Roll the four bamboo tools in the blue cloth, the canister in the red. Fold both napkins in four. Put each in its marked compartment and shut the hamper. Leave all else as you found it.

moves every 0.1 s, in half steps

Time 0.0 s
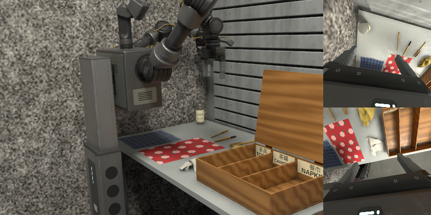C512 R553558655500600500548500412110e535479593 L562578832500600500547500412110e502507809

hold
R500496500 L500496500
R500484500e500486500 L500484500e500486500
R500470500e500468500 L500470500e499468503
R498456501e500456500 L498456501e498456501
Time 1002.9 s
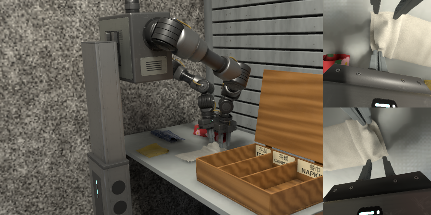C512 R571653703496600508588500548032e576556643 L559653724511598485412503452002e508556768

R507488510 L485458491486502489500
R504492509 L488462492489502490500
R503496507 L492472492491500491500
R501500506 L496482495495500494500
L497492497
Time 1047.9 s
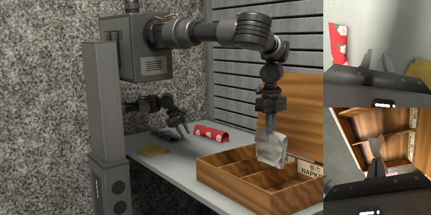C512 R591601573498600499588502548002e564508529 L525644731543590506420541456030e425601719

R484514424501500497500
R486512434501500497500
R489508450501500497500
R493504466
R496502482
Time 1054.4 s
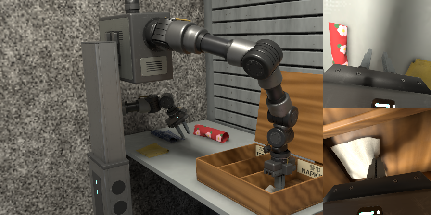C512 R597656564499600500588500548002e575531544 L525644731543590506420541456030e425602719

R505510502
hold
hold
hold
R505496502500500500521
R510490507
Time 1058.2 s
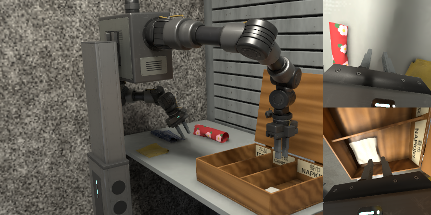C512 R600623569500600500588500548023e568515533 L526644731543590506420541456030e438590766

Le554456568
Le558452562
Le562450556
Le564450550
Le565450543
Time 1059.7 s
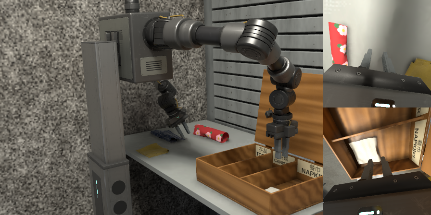C512 R600623569500600500588500548023e568515533 L525644731543590506420541456030e477559790

hold
L502500499501502502500
L502502499503506501500
L504504500505512502500
L505506502508520503500
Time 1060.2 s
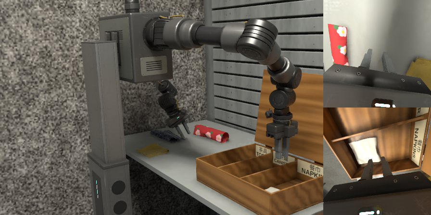C512 R600623569500600500588500548023e568515533 L526645731542590506418541461030e478559790

L508506503511526504500
L509508505511532506500e511492500
L511510506513540505500e511492500
L514510507516546506500e517488499
L517510508518552507500e524486496
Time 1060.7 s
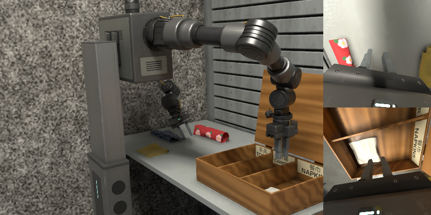C512 R600623569500600500588500548023e568515533 L529647732540592503408540493030e482556789

L517510510521558508500e526484495
L518512512521564508500e529480496
L520512515524568509500e531480495
L522510519524572509500e532478492
L521508522525574511500e532476492
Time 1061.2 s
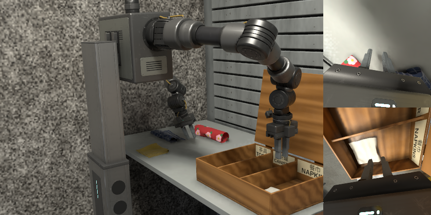C512 R600623569500600500588500548023e568515533 L534650736533594501419528552030e490552788

L522506525525578511500e533472492
L526502528525580511500e535472491
L525500532525582511500e535470491
L525498532523584512500e535468491
L527494536521584513500e535466489
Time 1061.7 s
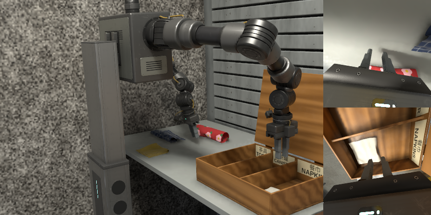C512 R600623569500600500588500548023e568515533 L540651743524597501474506596030e498544786

L528490538521584513500e535464489
L528486542521582513500e532464488
L527484541519580513500e528466490
L528480542516578512500
L527478541513576514500
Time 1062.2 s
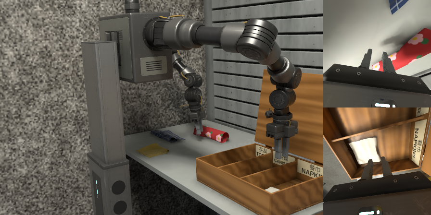C512 R600623569500600500588500548023e568515533 L547648752515599504539491591030e507535783

L528472542513572514500e528464485
L526472539512568512500e521468488
L523472538509564511500e519470489
L523470536508560512500e517468490
L523470531508556512500e517472488
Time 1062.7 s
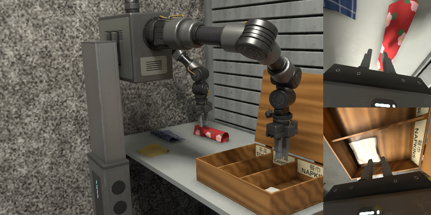C512 R600623569500600500588500548023e568515533 L553641763507600507586491550030e512526780

L519472529507550510500
L519472527504544509500
L517474523503538507500
L515476519503532507500
L511480515502528505500e506488495
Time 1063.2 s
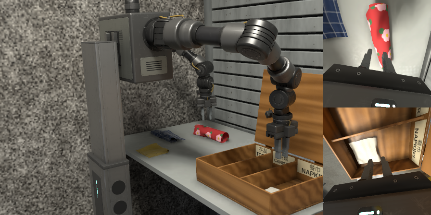C512 R600623569500600500588500548023e568515533 L559633770502600510600498508030e516520777

L510484513502522504500
L505490511502514504500
L502492505501508502500
L501496502500504500500
hold
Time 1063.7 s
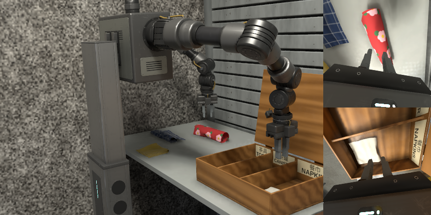C512 R600623569500600500588500548023e568515533 L560630772501599510600500495030e517518777

hold
R493500523500500500540
R485500550500500500540
R479498580500500500540
R472498595500500500540
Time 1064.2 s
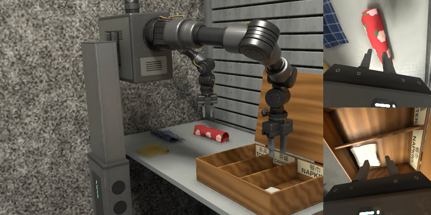C512 R597623578500600500588500548053e572516537 L560630772501599511600500495030e517518777

R469500603500500500537e550510559
R467500607e554510568
R466500605500502500500e555508574
R462500602500504500500
R460500601500504500500
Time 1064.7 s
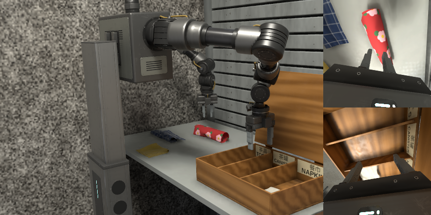C512 R589623605500600500588500547090e585519555 L560630772501599510600500495030e517518777

R457502600500504500500
R457502600500504500500
R455502601501504502500
R454502599501506502500e532514611
R454502599500506500500
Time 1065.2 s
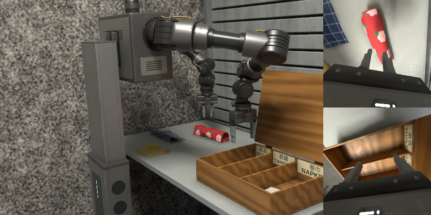C512 R577623631500600500590500543090e595524581 L560631772501599510600500496030e517518777

R457502600500508500500
R458504602500510500500
R462506600503512501500
R462508602503512501500
R467510602503516501500e486516607
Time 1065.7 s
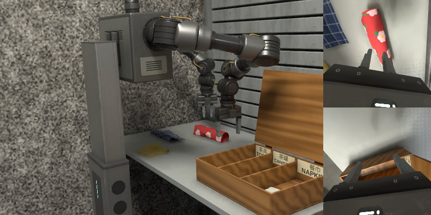C512 R568624654500600501594500535090e596529610 L560631772501599510600500496030e517518777

R468510604503518501500e480514607
R469510603503518501500
R469512603503518501500
R475514605504520500500
R481514605504520498500
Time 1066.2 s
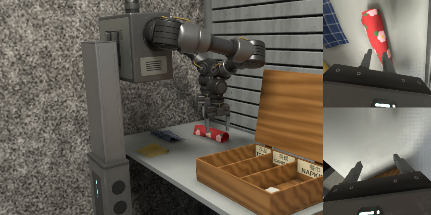C512 R559628684499600503598500518090e589534636 L560630772501599510600500496030e517518777

R490514605502520499500
R494516605503520501500e454512579
R500516598504520500500e456508572
R504514582504518498500
R504510562502514499500
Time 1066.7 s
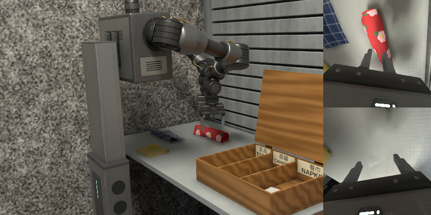C512 R558632710500600505600500500090e578537655 L560631772501599510600500496030e517518777

R503508542502510499500
R503504523
hold
hold
hold
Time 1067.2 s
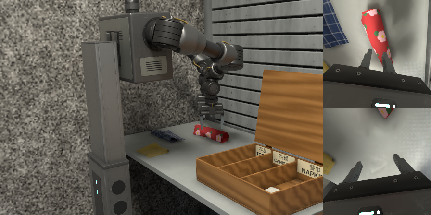C512 R558633716500600505600500496090e574538660 L560630772501599510600500495030e517518777

hold
B500500501
B500500508
B500500520
R496500502 B500500535
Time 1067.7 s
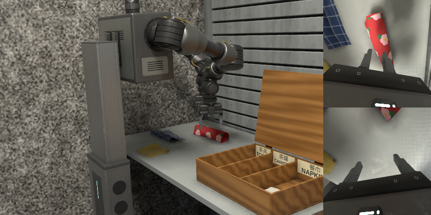C512 R557633718500600506600500498090e574538663 L557630774500599511600500498030e514518778

R495498504 L495500504 B500500548
B500500559
R497500503 L495500504 B500500567
R498500501 B500500572
B500500574
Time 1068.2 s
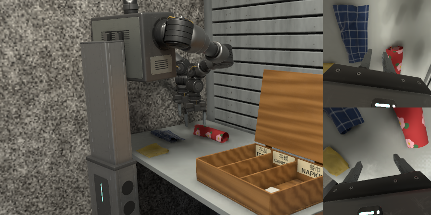C512 R536633741499600505597500524090e568538689 L522631796498599510597500523030e484518788

B500500572
B500500568
B500500562
B500500552
B500500539
